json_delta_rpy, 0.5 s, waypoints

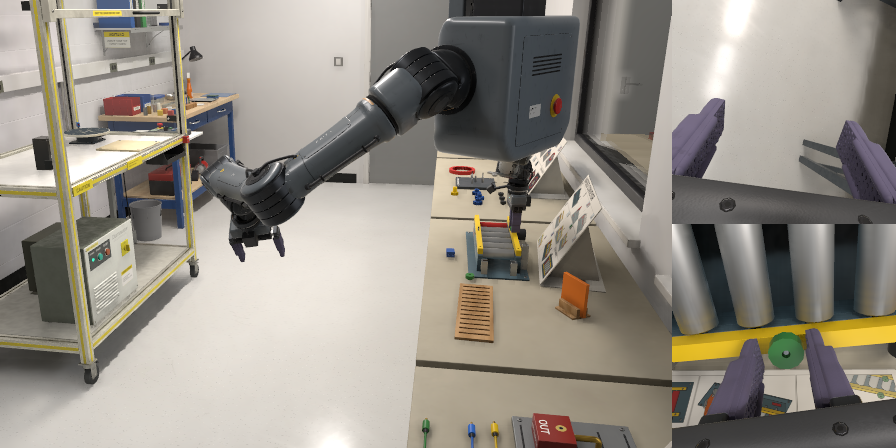R 296 -751 943, -1 0 -100, 58 -81 0, 37. L 529 214 1070, 19 -50 -85, -80 -58 16, 94. Base. Camera -636 1269 1657, 62 -72 -31, -76 -65 0

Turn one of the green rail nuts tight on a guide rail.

{"right": {"position": {"x": 0.3, "y": -0.9, "z": 0.3}, "rotation": {"roll": 0.1, "pitch": -0.3, "yaw": 62.1}}, "left": {"position": {"x": -0.1, "y": -0.4, "z": 0.2}, "rotation": {"roll": -0.1, "pitch": 0.0, "yaw": 0.0}}, "base": {"forward": 0.4, "left": 0.2, "turn_left": 0.0}}
